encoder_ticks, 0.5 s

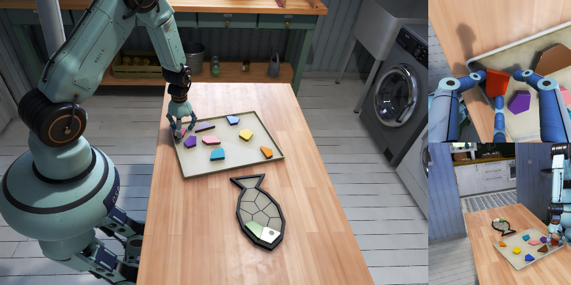R joints -47 36 120 -16 20 97, 265 313 827, 1 0 -100, 83 -56 0, 56, tips 0 -36 147, 31 18 147, -32 18 147. Torso joints 287. Base. Camera 356 -583 1604, 3 73 -69, 100 -2 3
1512,2460,3412,1862,2272,3147,56,0,-36,147,31,18,147,-32,18,147,287,0,0,2048

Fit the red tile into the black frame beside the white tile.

1512,2463,3418,1853,2263,3202,56,0,-36,147,30,18,147,-32,18,147,287,0,0,2048
